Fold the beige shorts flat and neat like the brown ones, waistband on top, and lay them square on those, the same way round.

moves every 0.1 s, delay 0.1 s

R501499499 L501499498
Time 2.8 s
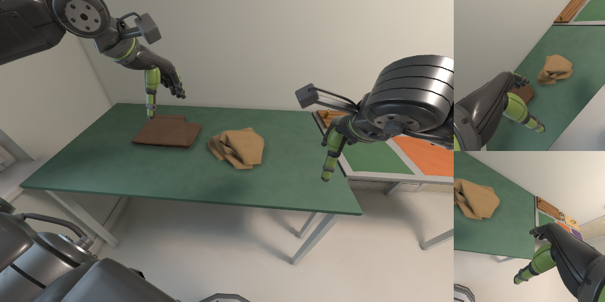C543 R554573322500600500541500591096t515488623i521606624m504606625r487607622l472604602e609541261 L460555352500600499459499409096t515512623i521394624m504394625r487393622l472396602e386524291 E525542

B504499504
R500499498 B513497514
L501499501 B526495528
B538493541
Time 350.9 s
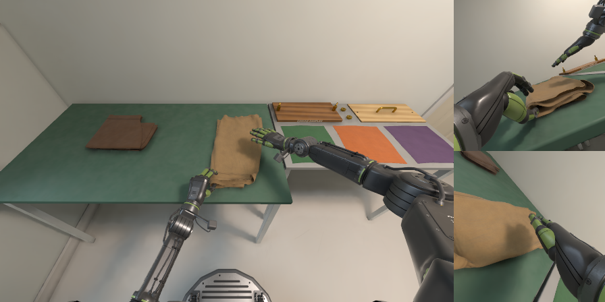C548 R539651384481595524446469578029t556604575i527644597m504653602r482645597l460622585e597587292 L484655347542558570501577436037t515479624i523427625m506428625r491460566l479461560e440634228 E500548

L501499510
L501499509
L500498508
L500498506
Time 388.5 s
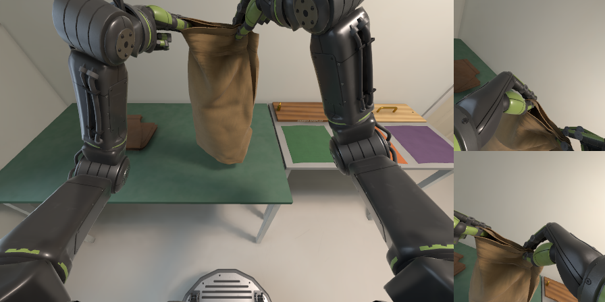C548 R503530366457574552499442582000t514536626i524549625m507551626r490543556l478542551e566572311 L474529366571525566570494428000t513461625i523451625m507450625r490457556l478458551e427584307 E500548

hold
hold
hold
hold
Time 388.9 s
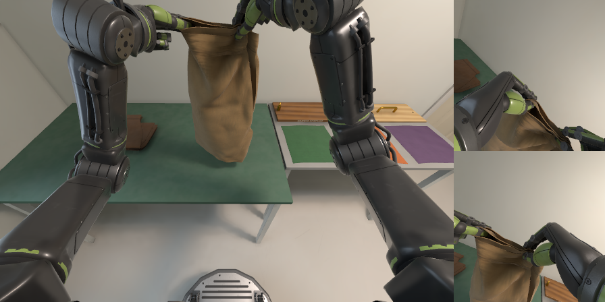C548 R503530366457574552499442582000t514536626i524549625m507551626r490543556l478542551e566571311 L474529366571525566570494428000t513461625i523451625m507450625r490457556l478458551e427584307 E500548

hold
hold
hold
hold
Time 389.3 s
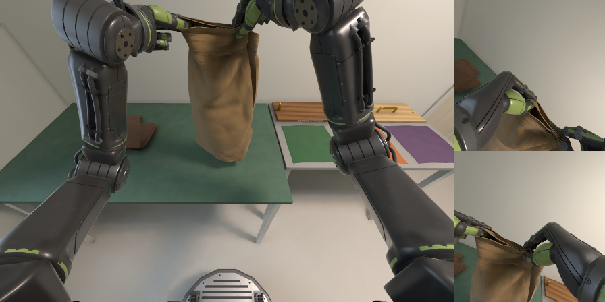C548 R503530366457574552499442582000t514536626i524549625m507551626r490543556l478542551e566571311 L474529366571525566570494428000t513461625i523451625m507450625r490457556l478458551e427584307 E500548

hold
hold
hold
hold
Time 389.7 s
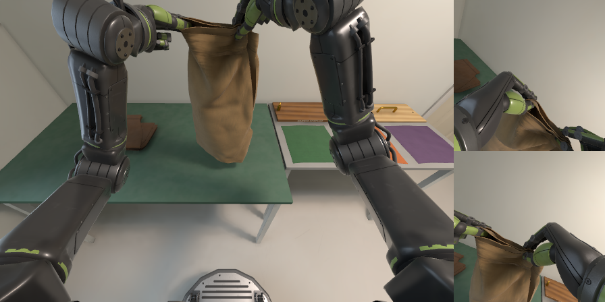C548 R503530366457574552499442582000t514536626i524549625m507551626r490543556l478542551e566571311 L474529366571525566570494428000t513461625i523451625m507450625r490457556l478458551e427584307 E500548

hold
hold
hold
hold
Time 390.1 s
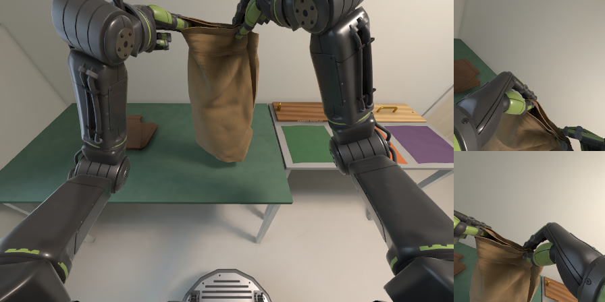C548 R503530366457574552499442582000t514536626i524549625m507551626r490543556l478542551e566571311 L474529366571525566570494428000t513461625i523451625m507450625r490457556l478458551e427584307 E500548

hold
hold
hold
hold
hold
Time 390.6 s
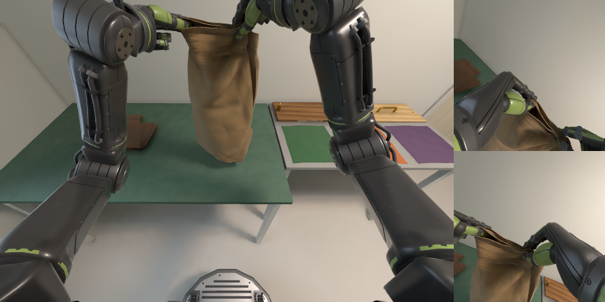C548 R503530366457574552499442582000t514536626i524549625m507551626r490543556l478542551e566571311 L474529366571525566570494428000t513461625i523451625m507450625r490457556l478458551e427584307 E500548

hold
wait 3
B501504500
B504510500
L498499499 B507517500
